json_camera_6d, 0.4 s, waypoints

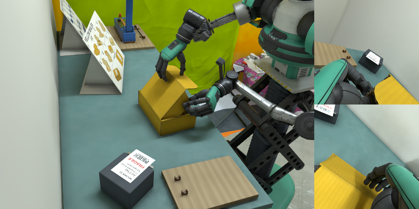R 62 -114 1075, 9 79 61, -91 32 -28, 55, tips 16 12 124, 21 81 125, 4 81 125, -12 82 122, -27 84 110. L 108 1 1022, -95 30 11, -5 -49 87, 4, tips 15 -33 125, 20 -51 126, 4 -53 124, -12 -50 121, -28 -52 109. Base. Camera 689, 4 -83 -56
{"right": {"position": [0.062, -0.114, 1.075], "rotation": [0.410, 0.527, -0.744, -0.908, 0.316, -0.276], "gripper": 0.055, "thumb": [0.016, 0.012, 0.124], "index": [0.021, 0.081, 0.125], "middle": [0.004, 0.081, 0.125], "ring": [-0.012, 0.082, 0.122], "little": [-0.027, 0.084, 0.110]}, "left": {"position": [0.108, 0.001, 1.022], "rotation": [-0.311, -0.821, -0.479, -0.052, -0.488, 0.871], "gripper": 0.004, "thumb": [0.015, -0.033, 0.125], "index": [0.020, -0.051, 0.126], "middle": [0.004, -0.053, 0.124], "ring": [-0.012, -0.050, 0.121], "little": [-0.028, -0.052, 0.109]}, "base": [0.000, 0.000, 0.000]}

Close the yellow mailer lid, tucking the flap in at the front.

{"right": {"position": [0.062, -0.112, 1.077], "rotation": [0.411, 0.528, -0.743, -0.908, 0.314, -0.278], "gripper": 0.054, "thumb": [0.014, 0.013, 0.125], "index": [0.021, 0.081, 0.125], "middle": [0.004, 0.081, 0.125], "ring": [-0.012, 0.081, 0.122], "little": [-0.027, 0.084, 0.110]}, "left": {"position": [0.133, -0.002, 1.028], "rotation": [-0.310, -0.821, -0.478, -0.051, -0.488, 0.871], "gripper": 0.029, "thumb": [0.015, -0.022, 0.124], "index": [0.020, -0.067, 0.126], "middle": [0.004, -0.066, 0.125], "ring": [-0.012, -0.065, 0.121], "little": [-0.027, -0.068, 0.109]}, "base": [0.000, 0.000, 0.000]}
